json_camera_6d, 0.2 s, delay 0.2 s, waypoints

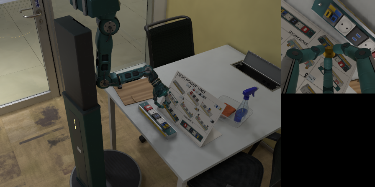R 153 72 1790, 31 79 52, -57 -28 77, 19, tips 0 -16 152, 17 10 152, -16 9 152. Base. Camera 1323, 2 -78 -62
{"arm": {"position": [0.153, 0.072, 1.790], "rotation": [-0.759, 0.540, -0.364, -0.571, -0.283, 0.771], "gripper": 0.019, "thumb": [0.000, -0.016, 0.152], "index": [0.017, 0.010, 0.152], "middle": [-0.016, 0.009, 0.152]}, "base": [0.000, 0.000, 0.000]}

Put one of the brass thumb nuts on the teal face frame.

{"arm": {"position": [0.180, 0.157, 1.739], "rotation": [-0.843, 0.371, -0.389, -0.531, -0.454, 0.716], "gripper": 0.004, "thumb": [0.001, -0.005, 0.147], "index": [0.000, 0.001, 0.142], "middle": [0.000, 0.004, 0.144]}, "base": [0.000, 0.000, 0.000]}
